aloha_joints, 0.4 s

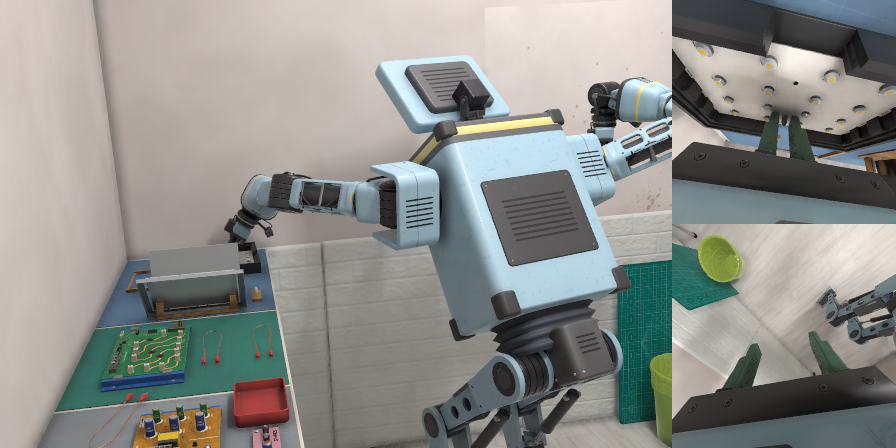R joints 93 136 -36 133 -53 97 142, 197 -471 1027, -1 0 -100, -74 68 0, 67. L joints 125 35 -114 45 -109 74 92, 701 528 807, 15 56 -81, -97 26 0, 15. Torso joints 312. Base. Camera -1377 1008 1411, 90 -37 -24, -39 -92 -6
[2.187, 0.612, -1.983, 0.781, -1.906, 1.287, 1.612, 0.14, 1.630, 2.366, -0.628, 2.315, -0.924, 1.701, 2.482, 0.61, 0.312, 0.000, 0.000, 0.000]

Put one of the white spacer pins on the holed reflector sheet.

[2.261, 0.679, -1.987, 0.932, -1.923, 1.354, 1.658, 0.14, 1.630, 2.367, -0.627, 2.316, -0.923, 1.702, 2.483, 0.61, 0.312, 0.000, 0.000, 0.000]
